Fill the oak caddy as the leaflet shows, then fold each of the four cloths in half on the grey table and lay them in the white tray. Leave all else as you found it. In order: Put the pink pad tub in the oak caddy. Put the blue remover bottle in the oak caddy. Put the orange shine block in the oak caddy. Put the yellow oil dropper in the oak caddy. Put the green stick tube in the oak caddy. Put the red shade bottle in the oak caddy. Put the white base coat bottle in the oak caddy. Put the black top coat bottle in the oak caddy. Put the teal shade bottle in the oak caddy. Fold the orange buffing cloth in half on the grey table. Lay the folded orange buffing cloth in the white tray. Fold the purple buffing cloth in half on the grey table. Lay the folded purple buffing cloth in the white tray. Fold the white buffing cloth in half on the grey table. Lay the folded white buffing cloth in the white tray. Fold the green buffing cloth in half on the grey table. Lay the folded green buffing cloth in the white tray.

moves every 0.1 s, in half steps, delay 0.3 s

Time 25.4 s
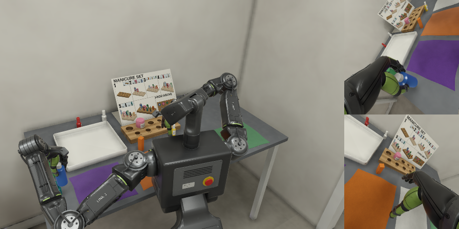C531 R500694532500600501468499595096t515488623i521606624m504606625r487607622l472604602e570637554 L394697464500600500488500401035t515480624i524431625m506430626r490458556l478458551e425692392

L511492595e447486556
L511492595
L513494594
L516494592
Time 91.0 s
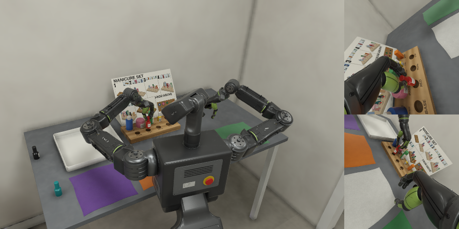C531 R557695580500600500410500544038t515520624i524573625m506573625r490541565l479539559e640674535 L474713592505600506434508425011t514469624i524444625m506442626r490457556l478458551e415684511

L501510495499500503500
L500508496
L500506496
L500504496
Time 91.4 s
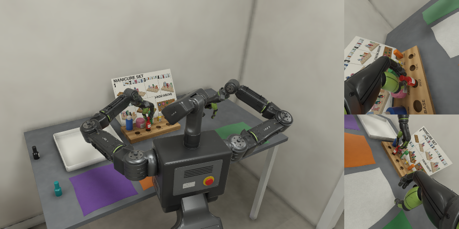C531 R557695580500600500410500544038t515520624i524573625m506573625r490541565l479539559e640674535 L474714592504600506434507425011t514469624i524444625m506442626r490457556l478458551e415684511

hold
hold
hold
hold
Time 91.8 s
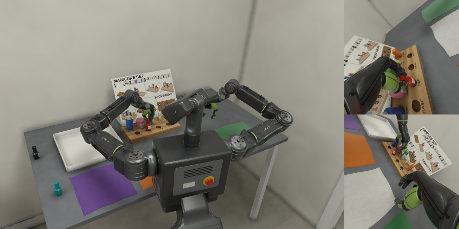C531 R557695580500600500410500544038t515520624i524573625m506573625r490541565l479539559e640674535 L475716591503600506434506425011t514469624i524444625m506442626r490457556l478458551e414684511

hold
L496496498
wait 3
L498498497
L498500497
L498502497
L499502498
L499504498
